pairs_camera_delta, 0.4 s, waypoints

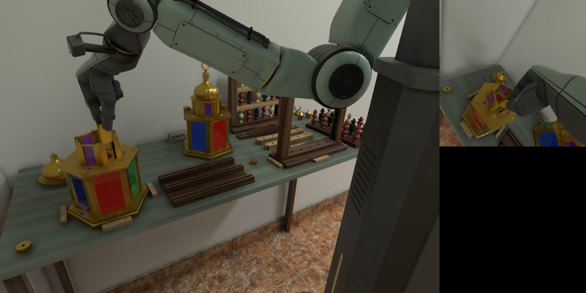R -244 -54 562, -7 87 49, -76 -36 54, 0, tips 20 46 148, 23 64 150, 8 54 75, -14 51 67. Base. Camera 423, -1 -90 -43

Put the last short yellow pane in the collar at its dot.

position x=+0 y=+22 z=+11 grip=+1 thumb thumb_x=+2 thumb_y=+9 thumb_z=-3 index index_x=+1 index_y=-10 index_z=-4 middle middle_x=+0 middle_y=-1 middle_z=+1 ring ring_x=+0 ring_y=-1 ring_z=+1 | base forward=+0 left=+0 turn_left=+0.0
